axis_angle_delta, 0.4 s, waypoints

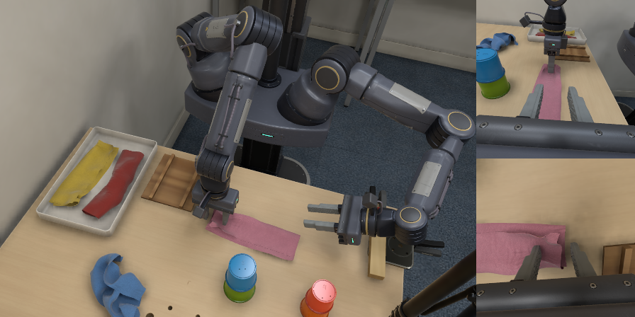R 474 2 18, 0 3 -100, -1 -100 -3, 44. L 460 241 134, 0 -94 -34, -100 0 0, 36. Base. Camera 1049 193 988, -63 -16 -76, -31 95 6

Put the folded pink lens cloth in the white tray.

right position: 0.0 0.0 -0.4
left position: 0.0 0.0 0.0
base: 0.0 0.0 0.0
